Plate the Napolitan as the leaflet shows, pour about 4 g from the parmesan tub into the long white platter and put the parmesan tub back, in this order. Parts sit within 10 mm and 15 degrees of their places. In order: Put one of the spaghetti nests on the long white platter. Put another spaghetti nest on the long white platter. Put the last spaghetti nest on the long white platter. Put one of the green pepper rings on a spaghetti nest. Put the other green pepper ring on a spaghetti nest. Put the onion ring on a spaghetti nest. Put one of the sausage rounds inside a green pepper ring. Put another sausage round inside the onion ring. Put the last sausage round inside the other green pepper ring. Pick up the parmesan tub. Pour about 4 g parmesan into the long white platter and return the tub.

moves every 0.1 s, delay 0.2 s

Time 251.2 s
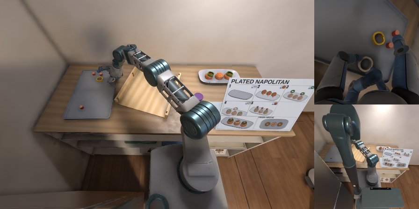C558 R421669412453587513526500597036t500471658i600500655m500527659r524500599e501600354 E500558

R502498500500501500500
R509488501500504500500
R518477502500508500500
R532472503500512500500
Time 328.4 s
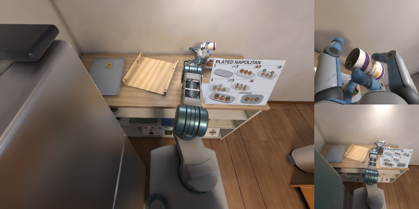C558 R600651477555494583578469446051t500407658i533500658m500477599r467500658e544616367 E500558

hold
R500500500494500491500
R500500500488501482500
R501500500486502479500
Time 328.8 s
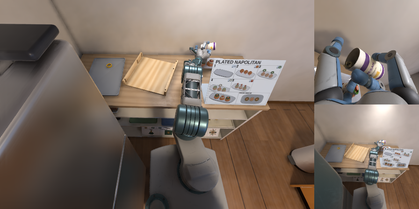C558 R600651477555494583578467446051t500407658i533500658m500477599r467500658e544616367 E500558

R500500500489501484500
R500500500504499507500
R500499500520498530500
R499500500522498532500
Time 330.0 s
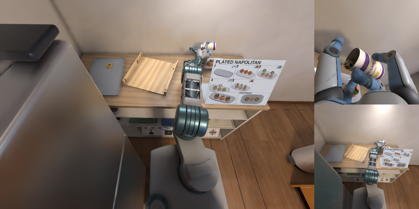C558 R600651477555494583578469446051t500407658i533500658m500477599r467500658e544617367 E500558

hold
hold
hold
hold
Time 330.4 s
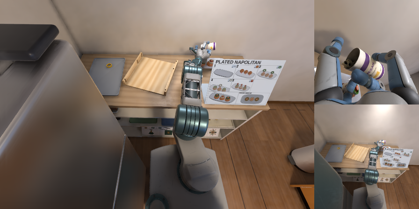C558 R600651477555494583578469446051t500407658i533500658m500477599r467500658e544617367 E500558

R500499500497500497500
R500499500487501481500
R500499500480502470500
R501501500496500494500
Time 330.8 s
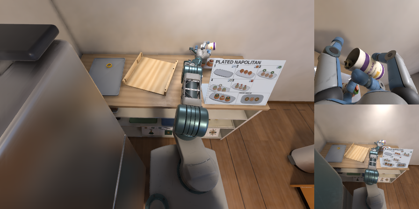C558 R600651477555495583576463447051t500407658i533500658m500477599r467500658e544616367 E500558

R501500499517498526500
R499499500522498533500
R499498500516499524500
R500495500506500508500
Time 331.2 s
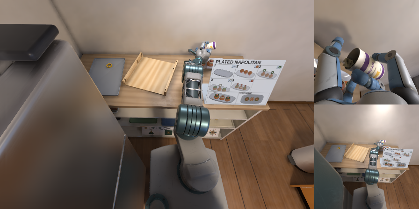C558 R600651477555495583578468446051t500407658i533500658m500477599r467500658e544616367 E500558

R501490499497500496500
R500488500494500491500
R500489500494500491500
R500494500496501494500
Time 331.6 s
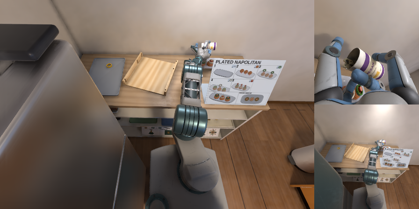C558 R600648477555495583581478445051t500407658i533500658m500477599r467500658e544613367 E500558

R500496500498501497500
R499499500499500499500
R500499500
hold
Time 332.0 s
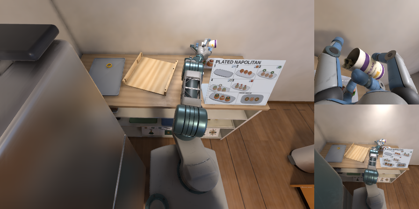C558 R600645477555495583578469446051t500407658i533500658m500477599r467500658e544611367 E500558

hold
hold
hold
hold
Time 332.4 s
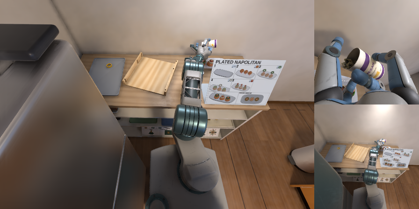C558 R600645477555495583578469446051t500407658i533500658m500477599r467500658e544611367 E500558

hold
hold
hold
hold
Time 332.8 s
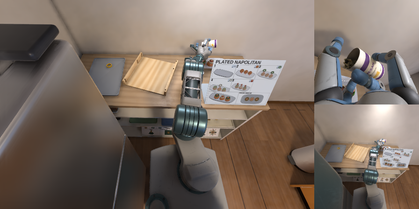C558 R600645477555495583578469446051t500407658i533500658m500477599r467500658e544611367 E500558

hold
R500510500
R500519500498500497500
R500515500488501482500
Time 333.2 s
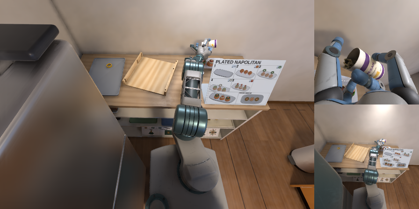C558 R600646477555495583578469446051t500407658i533500658m500477599r467500658e544612367 E500558

R501504500482502472500
R500500499498500496500
R500500500517498526500
R499500500520498531500
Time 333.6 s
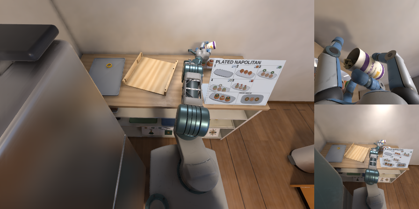C558 R600651477555495583567444452051t500407658i533500658m500477599r467500658e545616368 E500558

R500499500514499522500
R501494500505500507500
R500489500497500495500
R499488500494500491500
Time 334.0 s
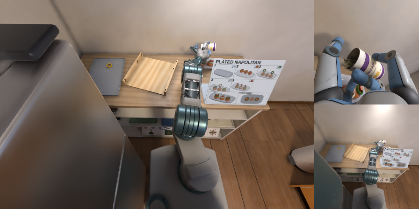C558 R600651477555495583582485445051t500407658i533500658m500477599r467500658e544616367 E500558

R500490500494501491500
R501493500496501494500
R500496500498500497500
hold
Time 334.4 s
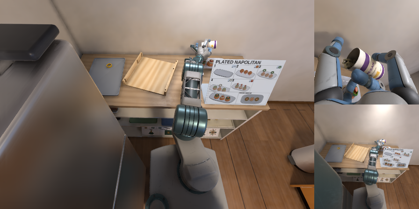C558 R600646477555495583579471446051t500407658i533500658m500477599r467500658e544611367 E500558

hold
R500500500
hold
hold
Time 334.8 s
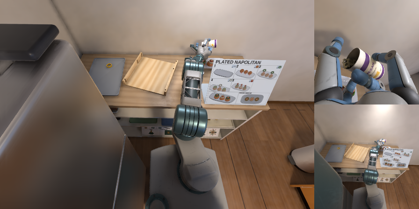C558 R600645477555495583578469446051t500407658i533500658m500477599r467500658e544611367 E500558

hold
hold
hold
hold
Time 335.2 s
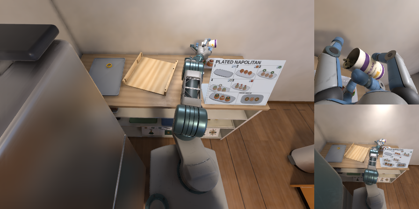C558 R600645477555495583578469446051t500407658i533500658m500477599r467500658e544611367 E500558

R500510500
R500519500498500497500
R500515500489501483500
R501505499483502474500
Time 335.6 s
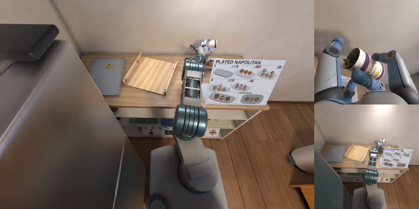C558 R600648477555495583578469446051t500407658i533500658m500477599r467500658e544614367 E500558

R500500499499500498500
R500499500518498527500
R500499500520498530500
R500499500512499519500
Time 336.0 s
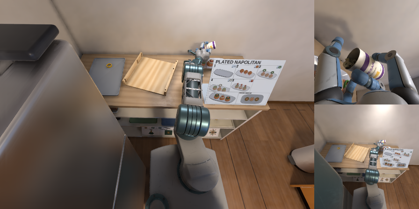C558 R600651477555495583574458448051t500407658i533500658m500477599r467500658e544616367 E500558

R501495500503500505500
R499489500497500495500
R499488500494500491500
R500490500494501491500
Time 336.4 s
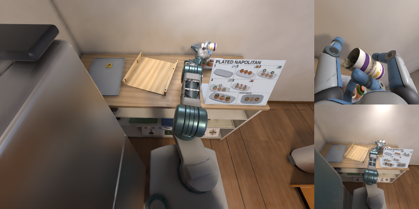C558 R600649477555495583582483445051t500407658i533500658m500477599r467500658e544614367 E500558

R501494500496501494500
R500496500498500497500
R500498500
hold
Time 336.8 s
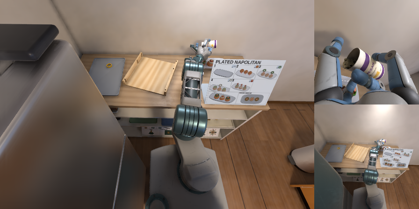C558 R600646477555495583579470446051t500407658i533500658m500477599r467500658e544611367 E500558

hold
hold
hold
hold
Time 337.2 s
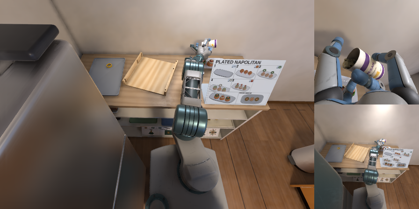C558 R600645477555495583579469446051t500407658i533500658m500477599r467500658e544611367 E500558

hold
R500510500
R500519500498500497500
R500515500490501484500
R501505499484502475500
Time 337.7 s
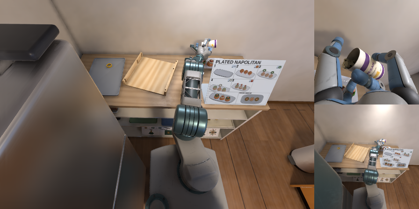C558 R600648477555495583578469446051t500407658i533500658m500477599r467500658e544614367 E500558

R500500499499500498500
R500499500518498527500
R500499500520498530500
R500499500512499518500
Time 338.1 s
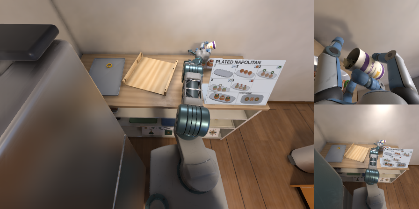C558 R600651477555494583575459448051t500407658i533500658m500477599r467500658e544616367 E500558

R501495500502500504500
R499490500496500494500
R499487500494501491500
R500490500494501492500
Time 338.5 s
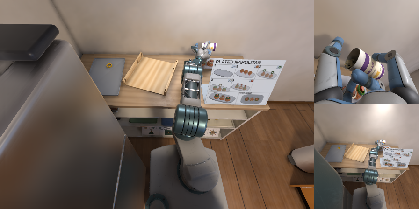C558 R600649477555495583582482445051t500407658i533500658m500477599r467500658e544614367 E500558

R500493500496500494500
R501496500498500497500
hold
R500500500500500499500
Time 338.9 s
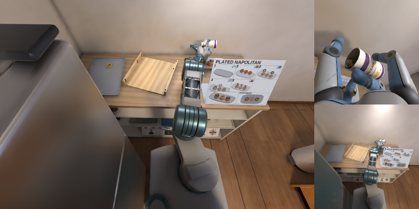C558 R600645477555495583579470446051t500407658i533500658m500477599r467500658e544611367 E500558

hold
R500500500500500500500
hold
hold
